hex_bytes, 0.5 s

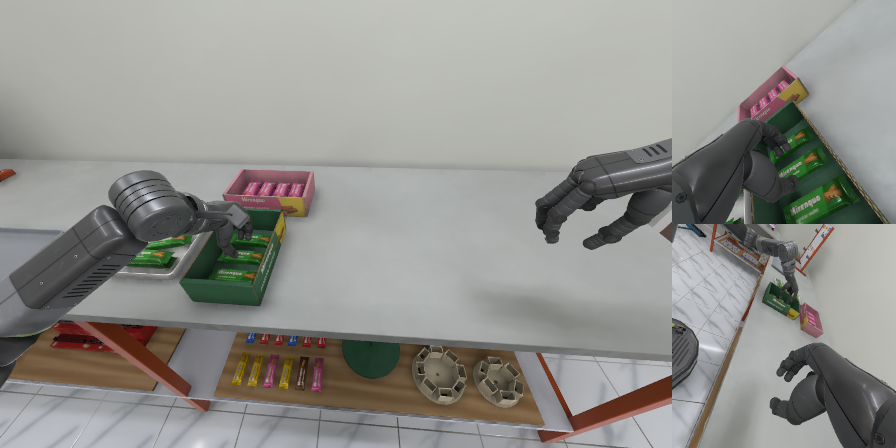R 318 246 249, -3 100 2, -93 -4 37, 31, tips 15 24 125, 24 70 125, 6 70 125, -10 40 66, -21 39 59. L -211 385 377, 1 100 7, -14 7 -99, 35, tips 14 -22 125, 24 -72 125, 7 -71 125, -10 -41 58, -22 -41 52. Base. Head 4 28. Camera 1221, -1 66 75, 100 2 0

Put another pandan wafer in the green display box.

8028027FF800800800AC08008008008008008008008008008008008008008008004398825D07E78017E99F080B80E7FF8008008008017F080080181483C80782583A800800800800800
